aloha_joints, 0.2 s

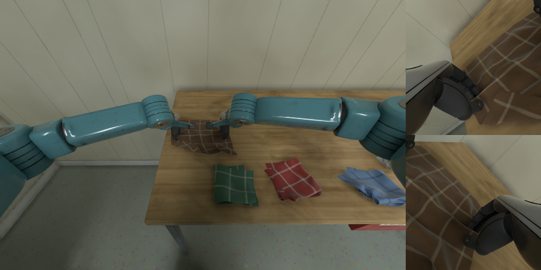R joints 104 26 -99 95 -129 68 -103, 625 -85 814, 0 0 -100, 100 3 0, 12, tips 16 36 122, 21 61 124, 4 64 124. L joints 91 29 -83 98 42 -80 74, 618 105 813, 1 0 -100, -100 -5 -1, 10, tips 16 -36 122, 21 -61 123, 4 -63 124. Torso joints 172. Base. Head 0 45. Camera 211 0 1226, 71 0 -71, 0 -100 0
[1.588, 0.509, -1.451, 1.713, 0.738, -1.397, 1.289, 0.11, 0.016, -0.036, 0.122, 0.021, -0.061, 0.123, 0.004, -0.063, 0.124, 1.808, 0.458, -1.736, 1.655, -2.249, 1.195, -1.793, 0.12, 0.016, 0.036, 0.122, 0.021, 0.061, 0.124, 0.004, 0.064, 0.124, 0.172, 0.000, 0.000, 0.000, 0.000, 0.784]

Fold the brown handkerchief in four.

[1.585, 0.510, -1.452, 1.719, 0.737, -1.400, 1.293, 0.20, 0.015, -0.032, 0.124, 0.022, -0.065, 0.126, 0.004, -0.065, 0.125, 1.807, 0.459, -1.737, 1.661, -2.251, 1.197, -1.788, 0.20, 0.016, 0.033, 0.124, 0.022, 0.065, 0.125, 0.004, 0.065, 0.126, 0.172, 0.000, 0.000, 0.000, -0.001, 0.785]
